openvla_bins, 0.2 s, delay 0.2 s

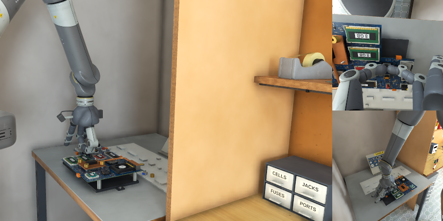R -293 151 1239, -3 98 19, -58 -17 80, 0, tips 0 -14 155, 30 119 162, 0 8 157, -30 119 162. Base. Camera 437, 4 -98 -18

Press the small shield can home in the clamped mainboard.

128 119 126 128 128 128 3 128 125 129 128 129 127 128 133 129 128 129 127 128 128 128
